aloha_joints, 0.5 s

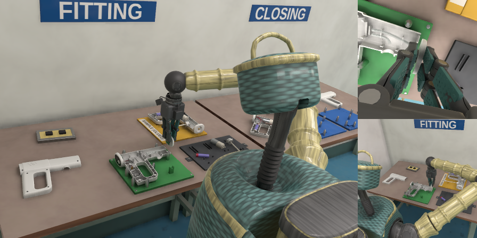R joints 122 43 68 114 -69 -82 -116, 655 -136 95, 0 -1 -100, 1 -100 1, 12. Torso joints 502. Camera -378 594 791, 72 -54 -44, -54 -83 12
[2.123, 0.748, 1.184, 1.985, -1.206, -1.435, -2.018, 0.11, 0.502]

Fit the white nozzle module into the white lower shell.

[2.113, 0.752, 1.174, 1.992, -1.217, -1.414, -2.018, 0.08, 0.502]
